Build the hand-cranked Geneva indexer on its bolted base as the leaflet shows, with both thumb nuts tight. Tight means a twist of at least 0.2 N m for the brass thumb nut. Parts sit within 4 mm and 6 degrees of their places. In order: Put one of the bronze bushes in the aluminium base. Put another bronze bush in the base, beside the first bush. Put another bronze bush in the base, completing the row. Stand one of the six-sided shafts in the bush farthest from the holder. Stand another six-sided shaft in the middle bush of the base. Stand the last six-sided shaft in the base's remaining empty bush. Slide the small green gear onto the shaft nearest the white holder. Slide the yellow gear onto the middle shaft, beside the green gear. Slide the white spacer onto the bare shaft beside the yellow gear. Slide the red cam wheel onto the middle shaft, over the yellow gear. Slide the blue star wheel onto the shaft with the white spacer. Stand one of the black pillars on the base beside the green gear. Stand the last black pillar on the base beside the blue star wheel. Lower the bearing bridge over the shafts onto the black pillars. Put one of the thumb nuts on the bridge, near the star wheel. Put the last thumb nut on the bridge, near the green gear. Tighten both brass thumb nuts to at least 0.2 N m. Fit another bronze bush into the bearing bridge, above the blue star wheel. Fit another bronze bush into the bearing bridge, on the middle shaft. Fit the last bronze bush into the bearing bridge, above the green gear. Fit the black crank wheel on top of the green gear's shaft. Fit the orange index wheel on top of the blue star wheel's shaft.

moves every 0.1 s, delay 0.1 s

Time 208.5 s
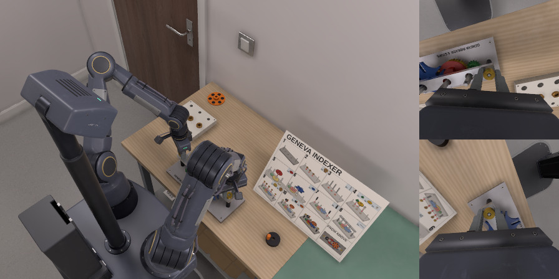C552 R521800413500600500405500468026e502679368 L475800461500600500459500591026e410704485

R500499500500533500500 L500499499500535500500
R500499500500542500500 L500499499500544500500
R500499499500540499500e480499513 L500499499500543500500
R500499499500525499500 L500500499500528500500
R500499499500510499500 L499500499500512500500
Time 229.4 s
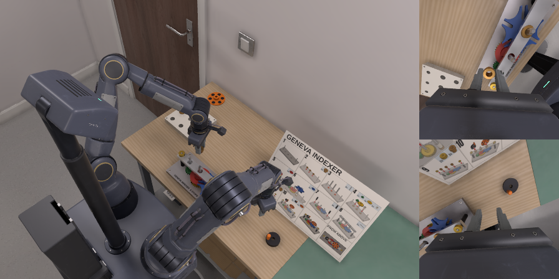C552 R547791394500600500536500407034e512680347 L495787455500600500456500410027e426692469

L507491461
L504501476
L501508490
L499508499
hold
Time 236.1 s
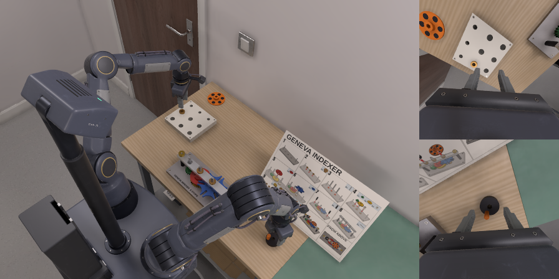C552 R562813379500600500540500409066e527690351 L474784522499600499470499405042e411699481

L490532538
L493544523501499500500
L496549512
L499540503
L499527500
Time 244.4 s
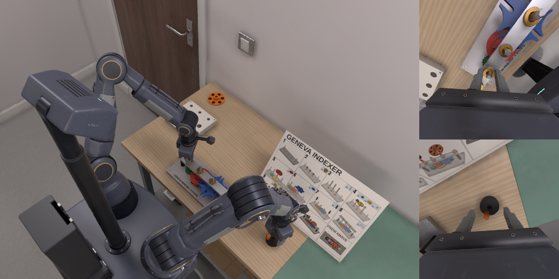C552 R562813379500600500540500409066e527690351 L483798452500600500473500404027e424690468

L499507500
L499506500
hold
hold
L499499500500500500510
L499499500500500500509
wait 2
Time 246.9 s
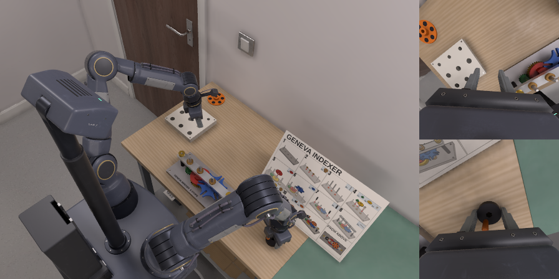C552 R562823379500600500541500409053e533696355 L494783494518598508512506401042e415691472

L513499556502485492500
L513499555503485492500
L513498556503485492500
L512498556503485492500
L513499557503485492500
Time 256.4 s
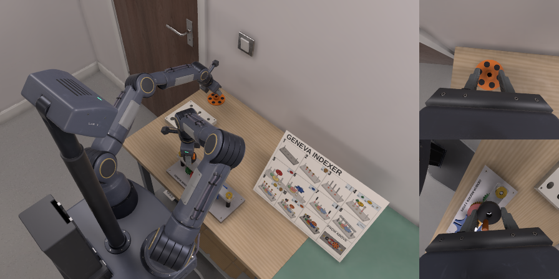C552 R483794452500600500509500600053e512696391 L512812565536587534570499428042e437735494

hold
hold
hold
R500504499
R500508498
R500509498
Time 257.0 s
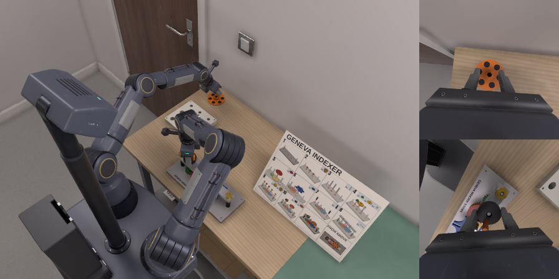C552 R483796453500600500510500600053e512696392 L512812565536587534570499428042e437735494

R500506499
R500503499
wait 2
R500499499500500500510
R500499499500500500509
hold
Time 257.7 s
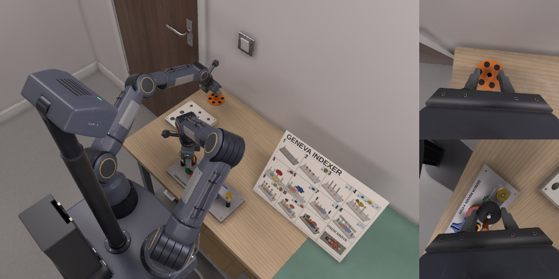C552 R483799453500600500510500600053e513697393 L512812565536587534570499428042e437735494

hold
hold
R500499498
hold
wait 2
R500489499 L501509498
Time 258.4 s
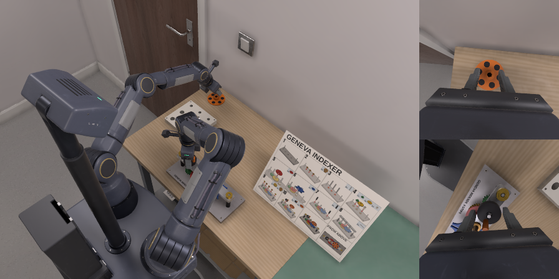C552 R483798453500600500510500600062e513697393 L512812565536587534570499428042e437735494

R500477499 L502518498501501501500
R504465498500502500500 L502521498
R510461497500504500500 L501515498500500501460
R527468495500509500500 L500509498500500500460
R542482493500515500500 L500503498500500500460
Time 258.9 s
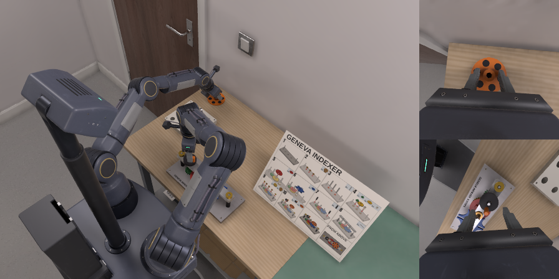C552 R486784452500600500513500599062e512693387 L513820565535587534569500428042e439739494

R552489492500519500500
R551490491500519500500 L500498499500500500466
R551490492500518500500
R552490492500519500500
R551490492500519500500
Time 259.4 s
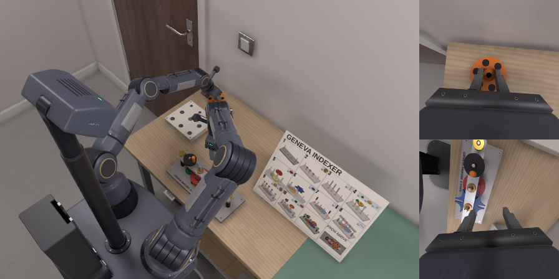C552 R512778448500600500544500590062e518690376 L513820565536587534569500428027e439740494

R551490491500518499500
R551490492500518499500
R551490492500518500500
R549491492500518500500
R546491492500517500500
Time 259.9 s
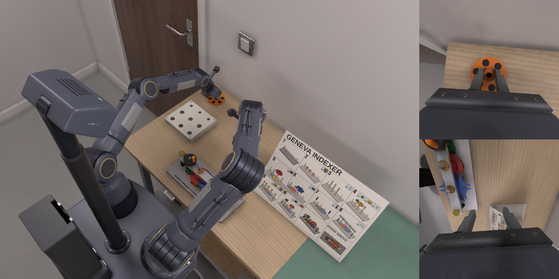C552 R539773444500600500571500570062e523691371 L513820565536587534569500428027e439740494

R536493494500513500500
R524495496500509499500
R512497497
hold
R500499499
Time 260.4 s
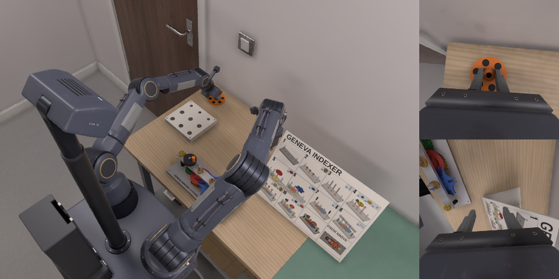C552 R553771442500600500583500556062e526694370 L513820565535587534569500428027e439740494

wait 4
R498500499
hold
hold
hold
L499488492
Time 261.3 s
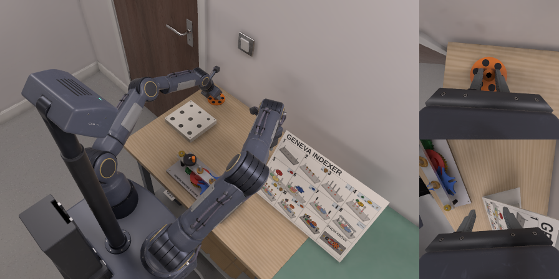C552 R553771442500600500582500557062e526694370 L513820565535587534569500428027e439740494

L499478483501499500500
L499475467501498500500
R500499499 L498481452500498500500
L497484446499498500500
L497485444499497500500e503457475
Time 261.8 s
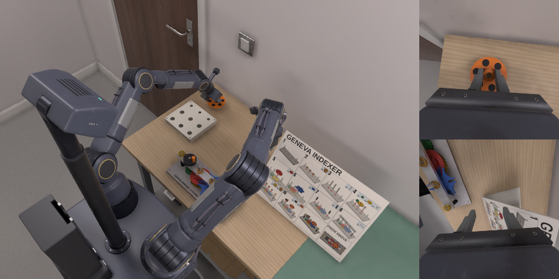C552 R553771442500600500582500557062e526694370 L513812550535586536571500430027e437724490

L497485445500497501500e506461472
L497485444500497501500e509463467
L498485444
L498486445499498500500
L498485446500497500500
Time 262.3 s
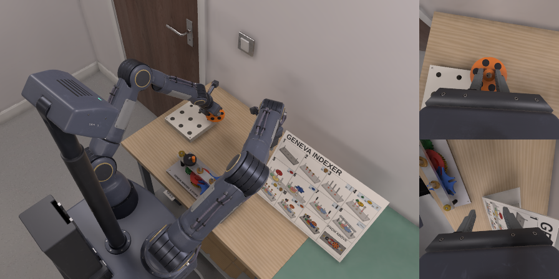C552 R553771442500600500582500557062e526694371 L511804522533587537574501433027e440702473

L497485445500497500500
L498485444500497501500
L497485444500497501500
L498485445500497500500
L497486446500498500500
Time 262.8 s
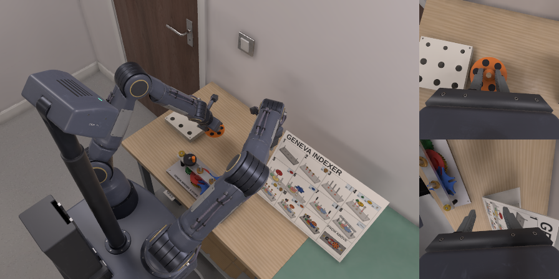C552 R553771442500600500582500557062e526694371 L509797493531587539578501437027e443688451

L497485447500498500500
L497485447500497500500
L497485446500497500500
L497486444500498501500
L497486445499498501500e490492478
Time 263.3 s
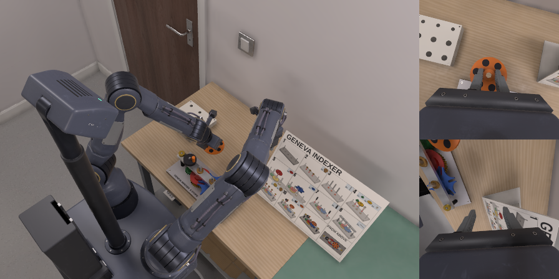C552 R553771442500600500582500557062e526694371 L508789466530587541580500440027e440680431

L498486447499497500500e490494480
L497489451e493496481
L497493458500498500500
L498501475
L499509490
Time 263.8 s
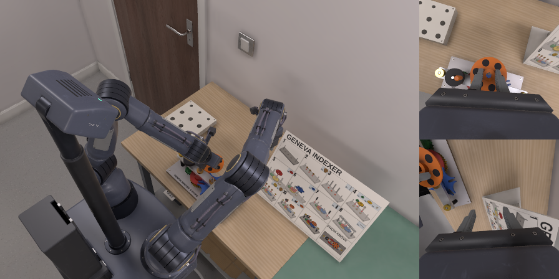C552 R553771442500600500582500557062e526694371 L507784441528587541583500444027e435677420

L500508499
L499503501
hold
hold
hold
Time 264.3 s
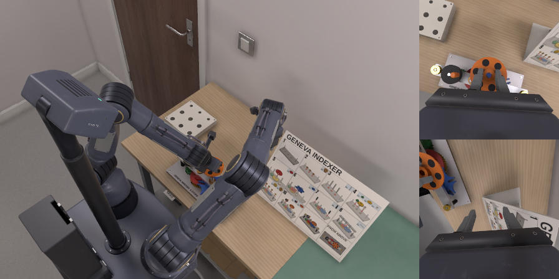C552 R553771442500600500582500557062e526694371 L507787440527587541583500444027e438678417

hold
hold
L499500500
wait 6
L499499485
L499499472
L499501472
L499504481
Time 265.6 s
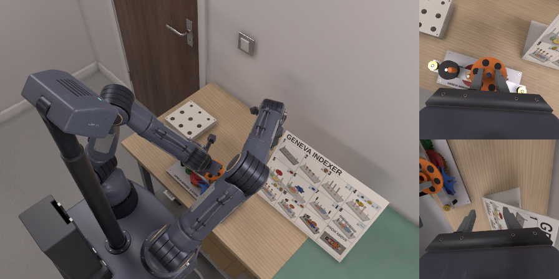C552 R553771442500600500582500557062e526694371 L507787435528587541583500444027e438678415

L499508491
L499509497
L499510500
L499509500
hold
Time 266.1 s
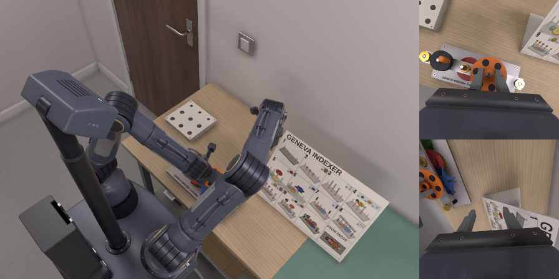C552 R553771442500600500582500557062e526694371 L507791430527587541583501444027e440680410

hold
hold
L499505500
L499509500
L499509500
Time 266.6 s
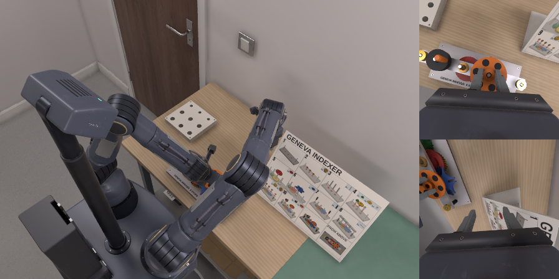C552 R553771442500600500582500557062e526694371 L507794430527587541583501444027e442681409

L499506499
hold
hold
hold
L499499500500499499510
hold
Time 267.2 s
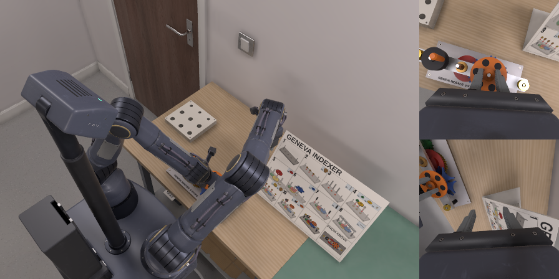C552 R553771442500600500582500557062e526694371 L507796430527587541583501444027e444682407

L498499500500500500500
hold
hold
hold
L499489500
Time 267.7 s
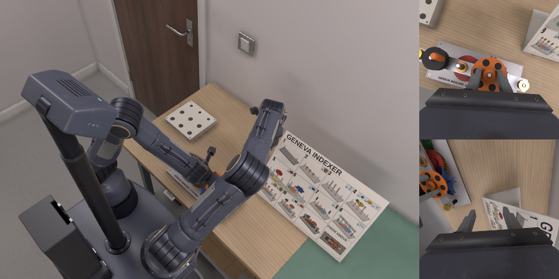C552 R553771442500600500582500557062e526694371 L507796430527587541583500444037e444682407

L499477500
L496465503
L491461509
L481470522
L470486533
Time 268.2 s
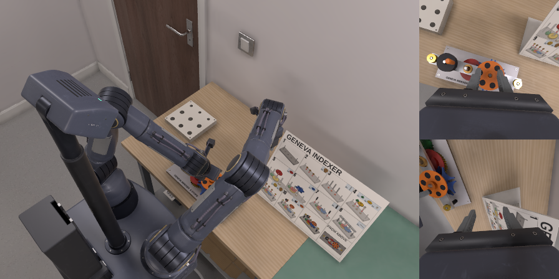C552 R553771442500600500582500557062e526694371 L505784432528587541583500444037e434677414

L465497540
L464499541
L464499541
L464499540
L464500540
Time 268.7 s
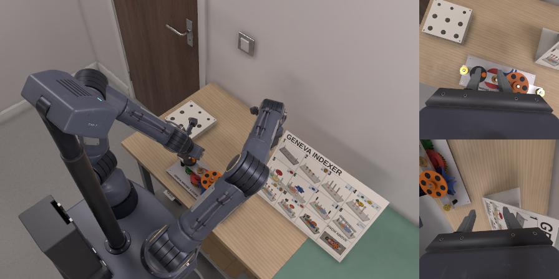C552 R553771442500600500582500557062e526694371 L489780452528587541583500444037e418673427

L463500541
L464500540
L465499539
L466499538
L467499536
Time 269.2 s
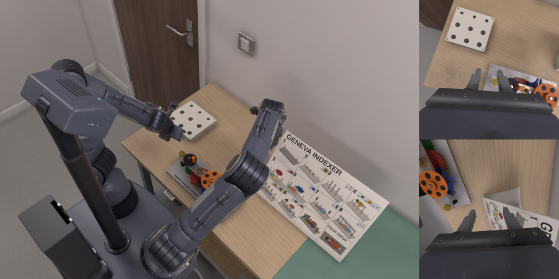C552 R553771442500600500582500557062e526694371 L471780473528587541583500444037e401674437

L475499527
L483499519
L492499509
L497499503
hold
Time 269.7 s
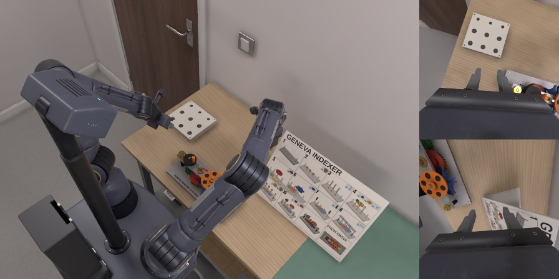C552 R553771442500600500582500557062e526694371 L460780486528587541583500444037e391675440

hold
hold
hold
L500499498
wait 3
L500500499
hold
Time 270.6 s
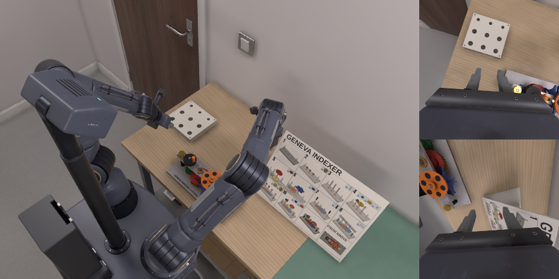C552 R553771442500600500582500557062e526694371 L460780486528587541583500444037e391675440

hold
L499499499
hold
hold
hold
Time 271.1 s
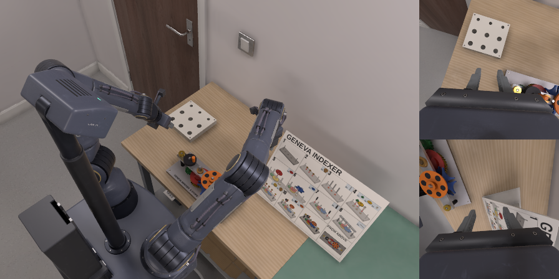C552 R553771442500600500582500557062e526694371 L460780486528587541583500444037e391675440

hold
hold
hold
hold
hold
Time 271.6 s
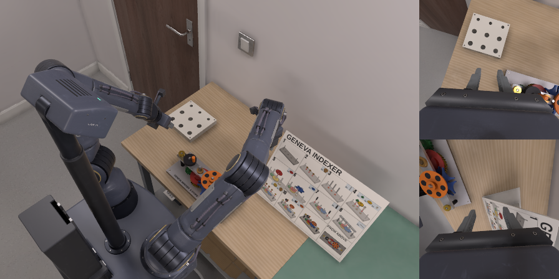C552 R553771442500600500582500557062e526694371 L460780486528587541583500444037e391675440

done
